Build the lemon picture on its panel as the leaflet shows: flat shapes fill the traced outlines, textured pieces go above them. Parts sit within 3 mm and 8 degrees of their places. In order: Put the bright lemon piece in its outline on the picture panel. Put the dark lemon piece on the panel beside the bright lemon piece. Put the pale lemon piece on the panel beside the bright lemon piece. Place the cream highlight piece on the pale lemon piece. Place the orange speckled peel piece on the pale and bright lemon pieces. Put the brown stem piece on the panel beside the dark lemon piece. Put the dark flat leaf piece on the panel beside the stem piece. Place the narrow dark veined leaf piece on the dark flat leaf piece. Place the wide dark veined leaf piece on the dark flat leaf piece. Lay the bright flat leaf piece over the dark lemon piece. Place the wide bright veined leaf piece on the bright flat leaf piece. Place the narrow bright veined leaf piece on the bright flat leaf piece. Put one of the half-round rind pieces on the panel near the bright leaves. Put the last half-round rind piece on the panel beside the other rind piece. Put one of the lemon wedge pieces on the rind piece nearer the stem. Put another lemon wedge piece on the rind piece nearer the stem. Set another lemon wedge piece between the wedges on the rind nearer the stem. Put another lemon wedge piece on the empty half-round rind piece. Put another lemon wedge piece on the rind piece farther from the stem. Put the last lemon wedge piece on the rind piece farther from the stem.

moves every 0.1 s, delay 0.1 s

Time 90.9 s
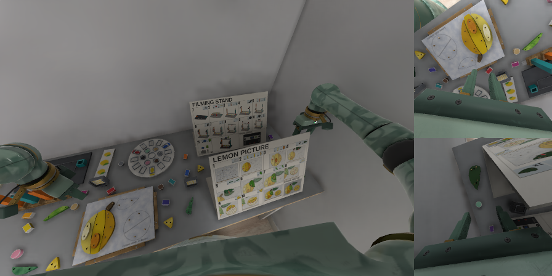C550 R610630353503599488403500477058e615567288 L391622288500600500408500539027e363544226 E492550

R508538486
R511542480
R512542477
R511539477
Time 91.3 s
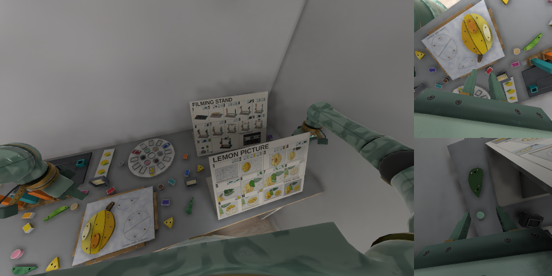C550 R614645347503599488403500477058e615572285 L391622288500600500408500539027e363544226 E492550

R510536478
R508531480500500500500
R506526482
R504520486
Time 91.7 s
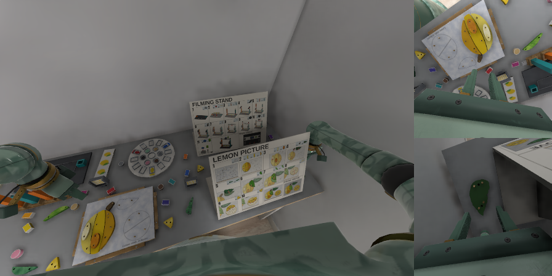C550 R618661338503599488403500477058e617578278 L391622288500600500408500539027e363544226 E492550

R503515490
R502510493
R501506496
R501503498
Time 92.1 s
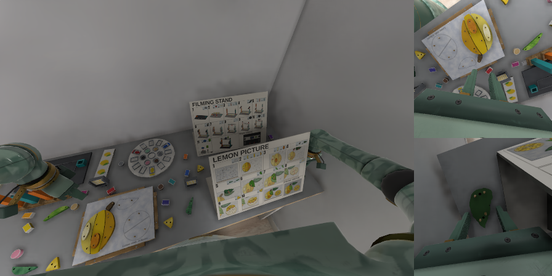C550 R619666334503599488403500477058e617579276 L391622288500600500408500539027e363544226 E492550

hold
hold
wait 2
R500499500500500500470
hold
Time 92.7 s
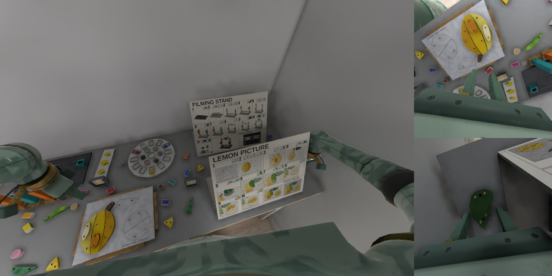C550 R619666334503599488403500477056e617579276 L391622288500600500408500539027e363544226 E492550

hold
R500500499
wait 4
R500498501
R499497502
R499493504
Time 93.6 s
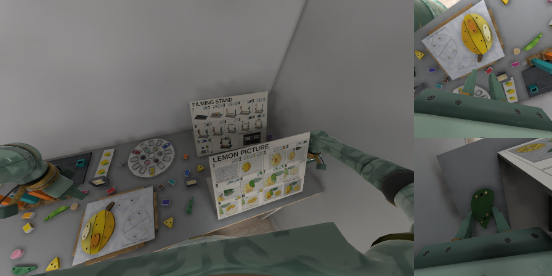C550 R619666334503599488403500477041e617579276 L391622288500600500408500539027e363544226 E492550

R498489507
R497483511
R495478514
R493473517
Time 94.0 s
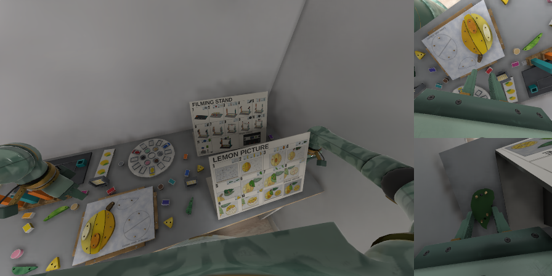C550 R618662337503599488403500477041e617578278 L391622288500600500408500539027e363544226 E492550

R491467521
R490462523
R489458523
R489455522
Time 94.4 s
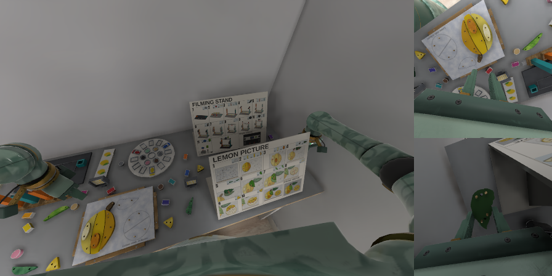C550 R614646347503599488403500477041e615572284 L391622288500600500408500539027e363544226 E492550

R490452521501500500500
R492449518503500501500
R494446513504500501500
R496444508504500501500
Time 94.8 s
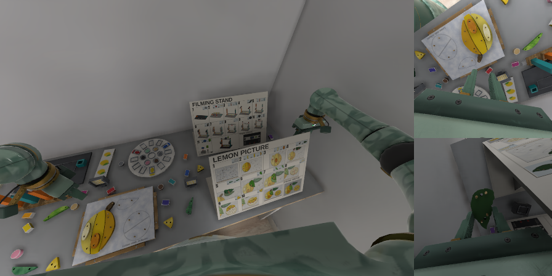C550 R610628355502600490403500477041e615567288 L391622288500600500408500539027e363544226 E492550

R497445503504500501500
R497447498504501502500
R496450492504500502500
R493460489503503501500
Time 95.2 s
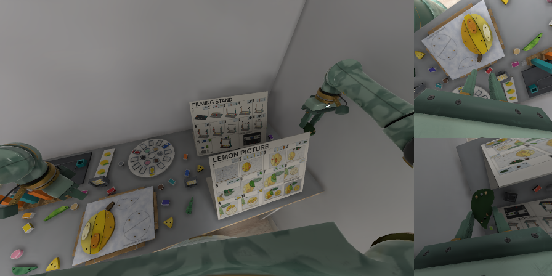C550 R609604356501600497403500477041e620558287 L391622288500600500408500539027e363544226 E492550

R489474490501508501500
R480487486500516501500
R469494475500524500500
R464498464500529500500
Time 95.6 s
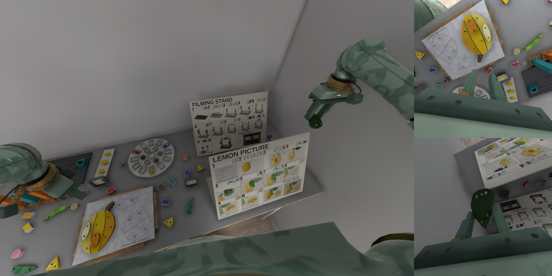C550 R603592352500600501401500489041e624552284 L391622288500600500408500539027e363544226 E492550

R466500457499529501500
R472502455499526502500
R480504458499522501500
R487504465499518501500
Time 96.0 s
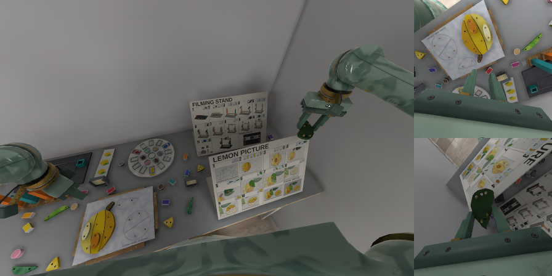C550 R590592335501600501404500529041e630548276 L391622288500600500408500539027e363544226 E492550

R493503474499513501500
R497503485499507501500
R499502494
R500500499500501500500
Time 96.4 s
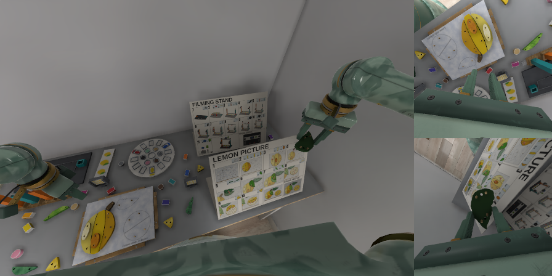C550 R586593324500600500412500547041e633545269 L391622288500600500408500539027e363544227 E492550

hold
hold
R500500499 B500501500
B500503501
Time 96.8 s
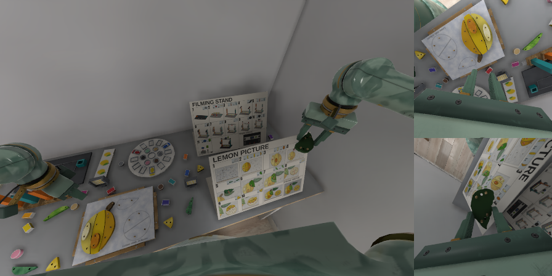C550 R586593324500600500412500548041e633545269 L391622288500600500408500539027e363544226 E492550

B499507501
B498512501
B498516502
B497520503
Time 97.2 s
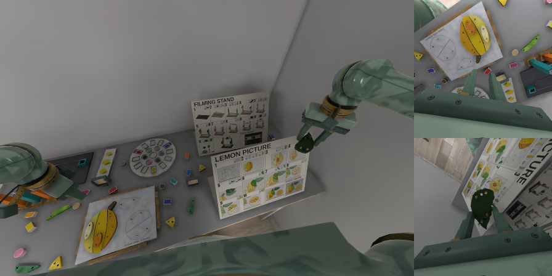C550 R586593324500600500412500548041e632545269 L391622288500600500408500539027e362544226 E492550

B497524503
B496528504
B496532504
B495535505
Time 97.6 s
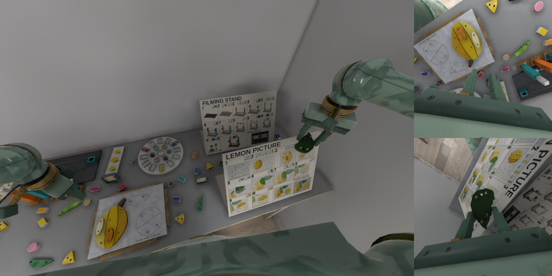C550 R586593324500600500412500548041e631545268 L391622288500600500408500539027e361544226 E492550

B495538505
B495540505
B494544506
B494546506
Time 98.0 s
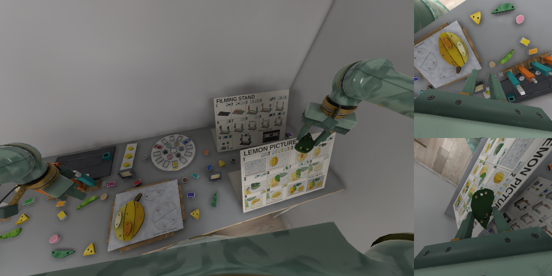C550 R586593324500600500412500548041e630545268 L391622288500600500408500539027e360544225 E492550

B494548506
B493550507
B492552507
B493553507
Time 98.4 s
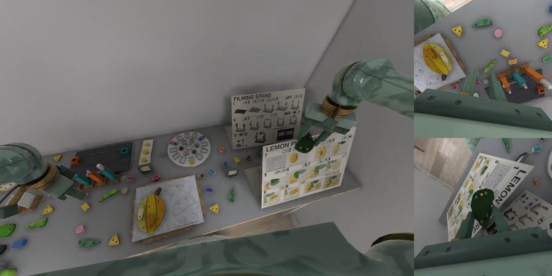C550 R586593324500600500412500548041e633545269 L391622288500600500408500539027e362544226 E492550

B493554507
B493554507
B492555507
B492555507
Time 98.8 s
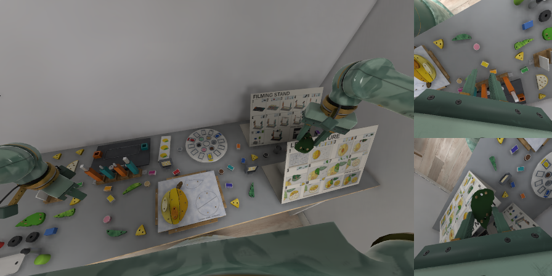C550 R586593324500600500412500548041e633545269 L391622288500600500408500539027e363544226 E492550

B493554507
B493553507
B493553507
B493552507
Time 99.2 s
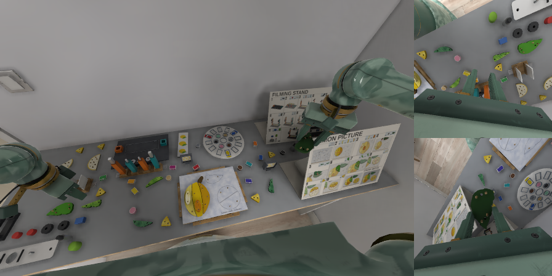C550 R586593324500600500412500548041e633545269 L391622288500600500408500539027e363544226 E492550

B493550507
B493548506
B494545506
B494543506
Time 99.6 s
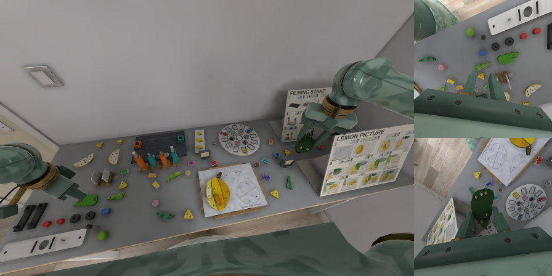C550 R586593324500600500412500548041e633545269 L391622288500600500408500539027e363544226 E492550

B494541506
B495538505
B496535504
B496531504
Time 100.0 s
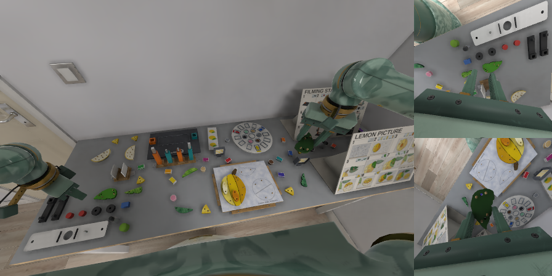C550 R586593324500600500412500548041e633545269 L391622288500600500408500539027e363544227 E492550

B496527504
B497523503
B497520502
B498516502
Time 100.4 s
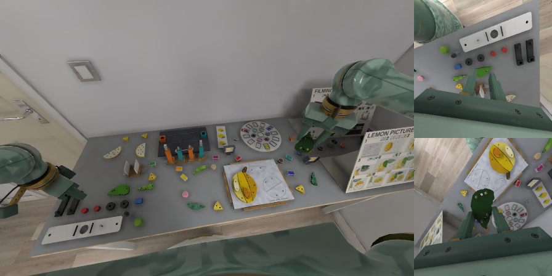C550 R586593324500600500412500548041e632545269 L391622288500600500408500539027e362544226 E492550

B499512502
B499507501
hold
hold
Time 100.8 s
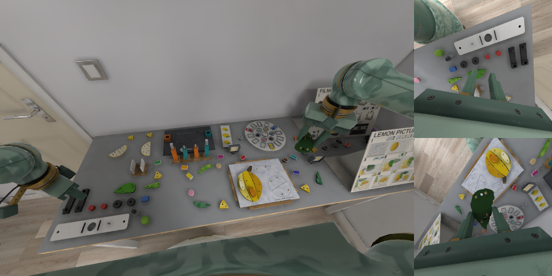C550 R586593324500600500412500548041e633545269 L392622288500600500408500539027e363544226 E492550

hold
hold
hold
hold
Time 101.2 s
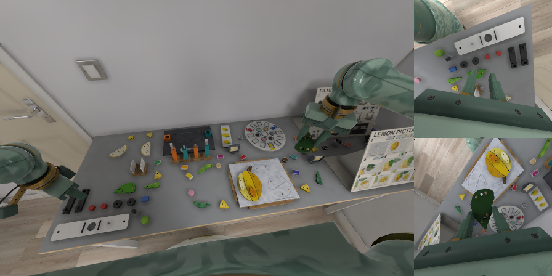C550 R586593324500600500412500548041e633545269 L391622288500600500408500539027e363544226 E492550

hold
R497509504500504500500
R492521508500508500500
R490536510500513500500
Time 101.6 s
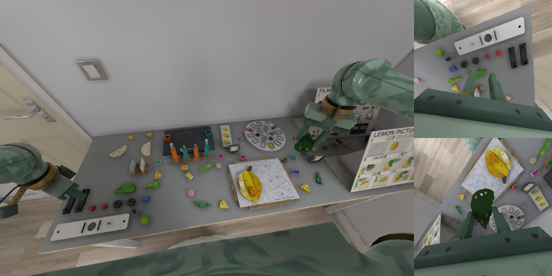C550 R586595324500600500413500550041e632545270 L391622288500600500408500539027e363544227 E492550

R490547510501518500500
R490552510501520500500
R489553509501520500500
R489553509501519500500
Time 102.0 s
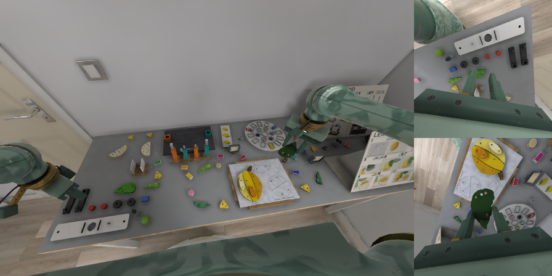C550 R581616329500600499430501572041e627556276 L391622288500600500408500539027e363544226 E492550

R490553509501518500500
R491553508501517500500
R492552507501517500500
R493548506502515500500
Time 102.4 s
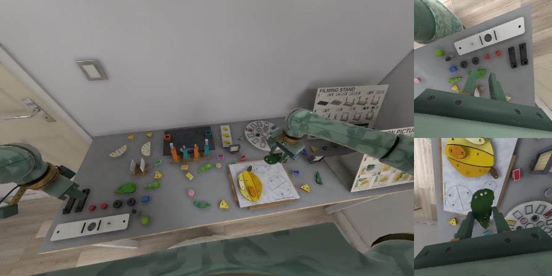C550 R577636333500600499449501586041e623564280 L391622288500600500408500539027e363544226 E492550

R494542505502512500500
R496531503501508500500
R497520501500505500500
R499512500
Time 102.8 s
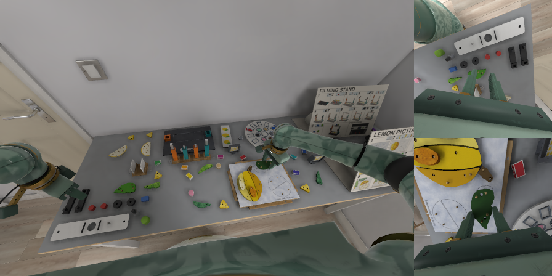C550 R575654335500600500465500594041e617574282 L391622288500600500408500539027e363544226 E492550

R500508499
R500505499
R500502500
hold
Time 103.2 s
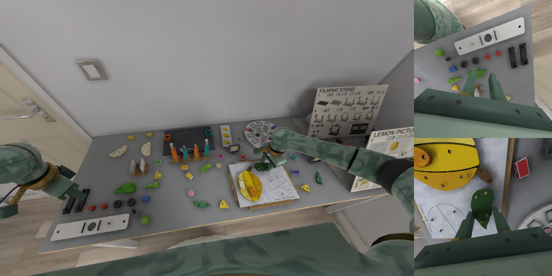C550 R574658335500600499467500594041e615576282 L391622288500600500408500539027e363544226 E492550

hold
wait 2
R500501500500501504500
R501501500499501507500
R501501500498501508500
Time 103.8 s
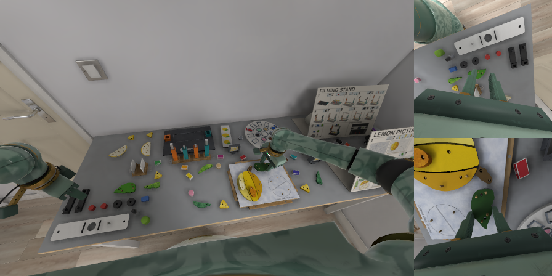C550 R574658335496600499467499595041e616576281 L391622288500600500408500539027e363544226 E492550

R501501500498500507500
R500501500499500504500
hold
R500500499
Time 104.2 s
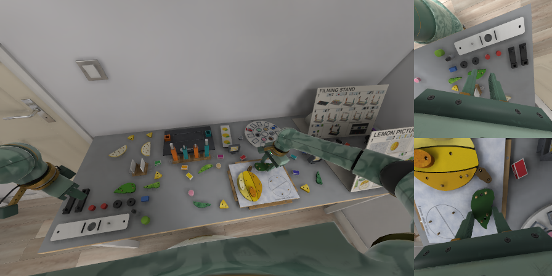C550 R575659335489599497468499595041e616576280 L391622288500600500408500539027e363544226 E492550

hold
hold
R500500500
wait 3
R500500500
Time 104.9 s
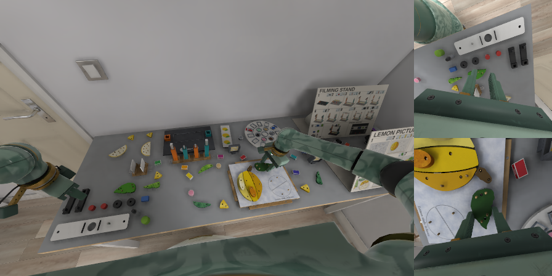C550 R575659335489599497468499595041e616576280 L391622288500600500408500539027e363544226 E492550

R499501500
R499502500
R499502499
R500502499
R501503500
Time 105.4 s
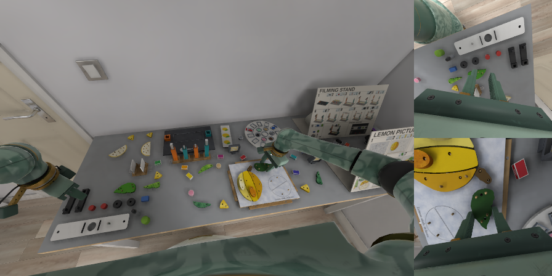C550 R574660335489599497468499595041e616576280 L391622288500600500408500539027e363544226 E492550

R501503500
R501503500
R501504500
R500505500
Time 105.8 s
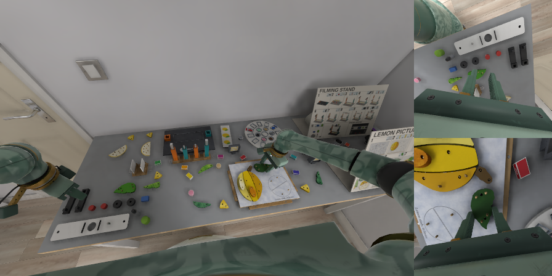C550 R575661335489599497468499595041e615577281 L391622288500600500408500539027e363544226 E492550

hold
R500501499
hold
hold
R500500500500500500510
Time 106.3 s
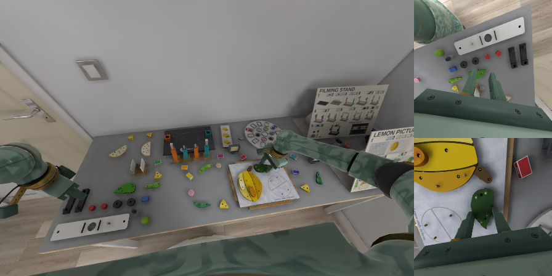C550 R575662335489599497468499595041e615577281 L391622288500600500408500539027e363544226 E492550

R500500500500500500508
hold
hold
hold
